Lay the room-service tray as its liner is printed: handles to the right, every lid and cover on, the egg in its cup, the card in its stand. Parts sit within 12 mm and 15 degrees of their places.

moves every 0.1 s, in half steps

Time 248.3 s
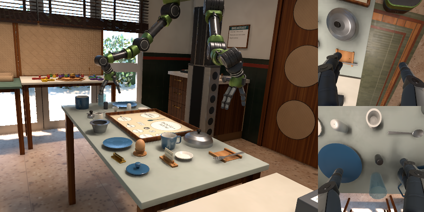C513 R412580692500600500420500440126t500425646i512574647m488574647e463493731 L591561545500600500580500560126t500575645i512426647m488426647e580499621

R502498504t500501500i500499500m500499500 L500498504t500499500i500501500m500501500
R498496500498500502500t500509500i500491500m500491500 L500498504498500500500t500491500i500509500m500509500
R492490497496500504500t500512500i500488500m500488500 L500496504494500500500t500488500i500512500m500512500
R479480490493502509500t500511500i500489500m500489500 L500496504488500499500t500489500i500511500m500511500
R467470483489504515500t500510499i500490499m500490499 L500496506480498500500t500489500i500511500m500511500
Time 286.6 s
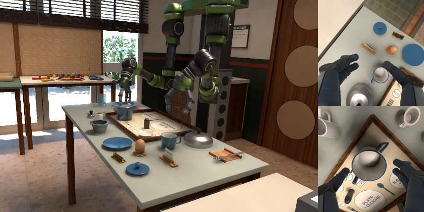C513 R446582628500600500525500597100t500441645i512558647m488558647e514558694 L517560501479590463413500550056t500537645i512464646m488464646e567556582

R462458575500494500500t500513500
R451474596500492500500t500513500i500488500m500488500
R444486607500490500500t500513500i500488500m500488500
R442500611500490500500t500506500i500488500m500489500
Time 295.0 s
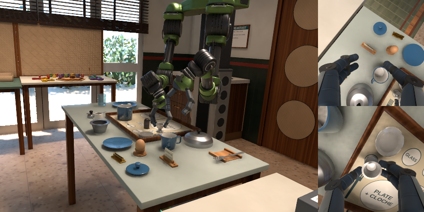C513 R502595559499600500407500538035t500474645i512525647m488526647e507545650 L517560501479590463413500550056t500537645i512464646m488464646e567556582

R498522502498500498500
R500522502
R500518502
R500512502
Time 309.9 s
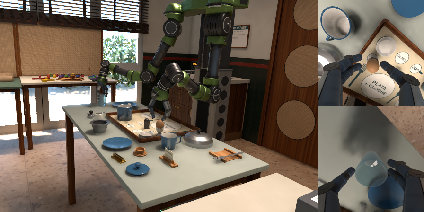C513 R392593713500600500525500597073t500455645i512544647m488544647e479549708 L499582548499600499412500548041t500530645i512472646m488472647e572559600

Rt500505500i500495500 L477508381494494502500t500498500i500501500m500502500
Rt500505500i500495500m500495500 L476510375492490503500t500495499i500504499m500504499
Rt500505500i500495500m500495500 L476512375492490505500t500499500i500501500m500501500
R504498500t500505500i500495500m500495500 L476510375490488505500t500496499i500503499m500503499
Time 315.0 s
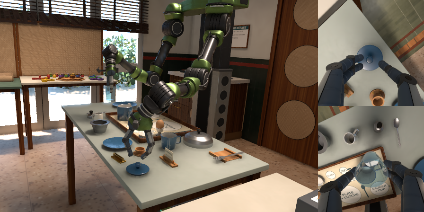C513 R426564625500600500471500596054t500464645i512536647m488535647e486551679 L480594462495598480403500525034t500526646i512475647m488475647e542532545

R578500390500474500500
R580502391498476500500
R582504397498478498500
R584508399498480498500
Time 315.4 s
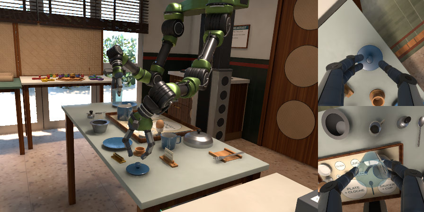C513 R440565605500600501457499590054t500464645i512536647m488535647e490550672 L480594462495598480403500525034t500526646i512475647m488475647e542532545

R589512401498480500500
R589516403498482500500
R591524407498484500500
R591534409498486500500
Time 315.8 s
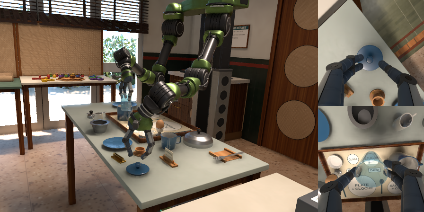C513 R456568587500600500447499585054t500464645i512536647m488535647e494549665 L480594462495598480403500525034t500526646i512475647m488475647e542532545

R588548417498486500500
R579558428498488500500
R560566449498490498500
R540564469
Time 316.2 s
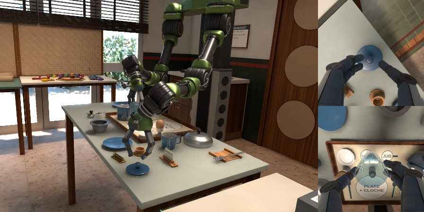C513 R470578573500600500440500580054t500464645i512536647m488535647e499548660 L480594462495598480403500525034t500526646i512475647m488475647e542532545

R521552486498496500500
R510534495
R502516500500498500500
R500506502
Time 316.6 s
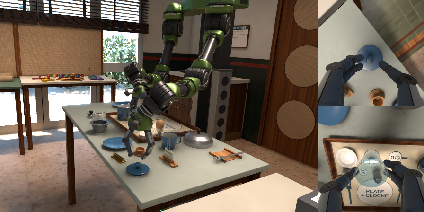C513 R473585571500600500439500579054t500464645i512536647m488535647e500549661 L480594462495598480403500526034t500526646i512475647m488475647e542532545

hold
hold
hold
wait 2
R498496506
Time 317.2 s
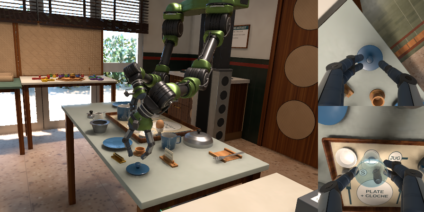C513 R473586571500600500439500579054t500464645i512536647m488535647e500549661 L480594462495598480403500526034t500526646i512475647m488475647e542532545

hold
hold
hold
hold
R502504504
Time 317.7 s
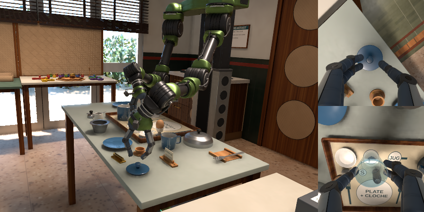C513 R472586572500600500439500579054t500464645i512536647m488535647e500549661 L480594462495598480403500526034t500526646i512475647m488475647e542532545

R502512504498500502500
R502520504
R502524504
R502522504
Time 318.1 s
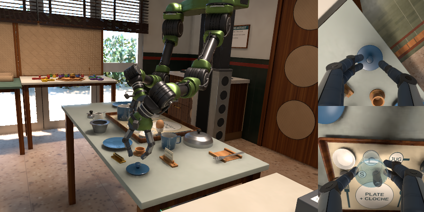C513 R473590572499600500439500579054t500464645i512536647m488535647e501550662 L480594462495598480403500526034t500526646i512475647m488475647e542532545

R502516504
R500510502
R500506502t500506499i500495500m500495500
Rt500502500i500498500m500498500
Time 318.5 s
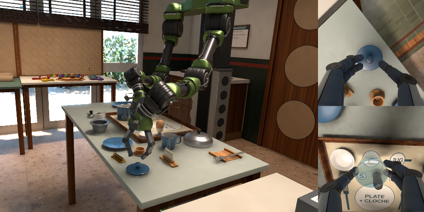C513 R473591572499600499439500579055t500464645i512536647m488535647e501550662 L480594462495598480403500526034t500526646i512475647m488475647e542532545

Rt500499500i500501500m500501500
Rt500498500i500502500m500502500
Rt500497500i500504500m500504500
Rt500496500i500505500m500505500
Rt500494500i500505500m500506500
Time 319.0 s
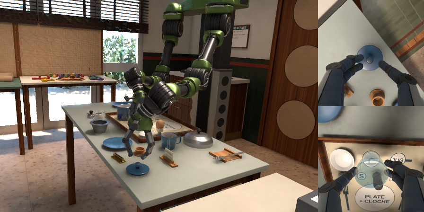C513 R473592572499600500439500579061t500461646i512540647m488539647e501550663 L480594462495598480403500526034t500526646i512475647m488475647e542532544

hold
hold
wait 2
R500500502
hold
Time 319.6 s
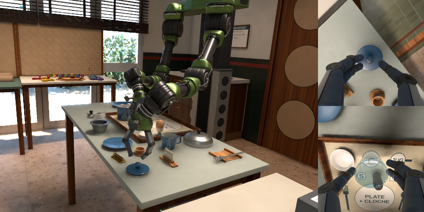C513 R473592572499600500439500579069t500456645i512543647m488543647e501550663 L480594462495598480403500526034t500526646i512475647m488475647e542532545

hold
hold
R502490502
R502480504
R500462502
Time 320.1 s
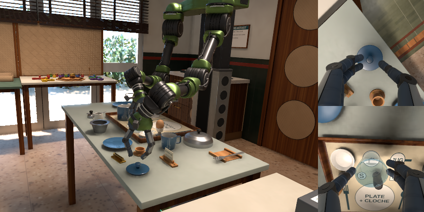C513 R473591572499600499439500579069t500456645i512543647m488543647e501550662 L480594462495598480403500526034t500526646i512475647m488475647e542532545

R498450502
R486448501500502500500
R472458500500504500500t500496500i500504500m500504500
R442476497500510500500t500494500i500506500m500506500
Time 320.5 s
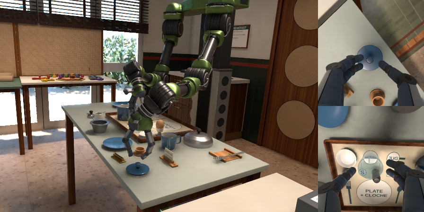C513 R470583572499600499440500580070t500456645i512543647m488543647e499549660 L480594462495598480403500526034t500526646i512475647m488475647e542532545

R417490492500514500500t500496500i500504500m500504500
R395504492500522498500t500491500i500509500m500509500
R385508489500528498500t500496500i500504500m500504500
R379512489500534500500t500489500i500511500m500511500
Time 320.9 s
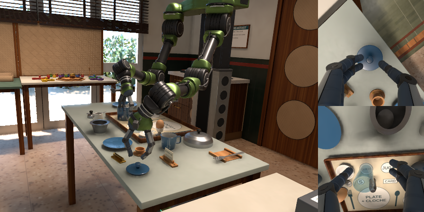C513 R454582570500600500449500586086t500448646i512551647m488551647e491544656 L480594462495598480403500526034t500526646i512475647m488475647e542532545

R379512489500534502500t500496500i500504500m500504500
R383512491500532502500t500489500i500511500m500511500
R389512491498526500500t500489500i500511500m500511500
R407514493498518500500
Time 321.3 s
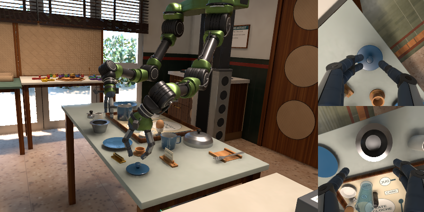C513 R432585567500600500467500595106t500438646i512561647m488561647e481537651 L480594462495598480403500526034t500526646i512475647m488475647e542532545

R427516496498512502500i500505499m500505499
R456516497500508502500
R476514500
hold
